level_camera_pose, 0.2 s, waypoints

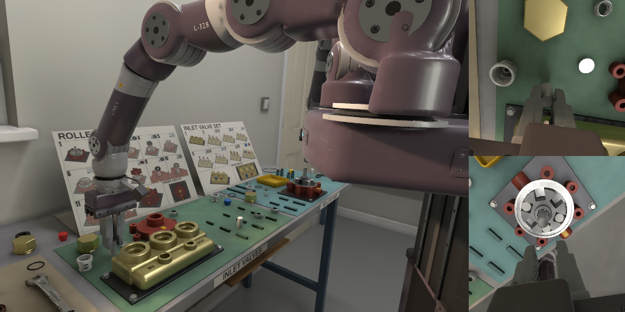R 316 226 1102, 1 100 1, 93 -1 38, 24. L -260 330 589, -1 100 0, 62 1 79, 14. Base. Camera 378, 1 20 98, 100 -5 0
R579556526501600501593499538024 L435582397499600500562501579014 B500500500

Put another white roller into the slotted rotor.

L435572397500600500562500579000
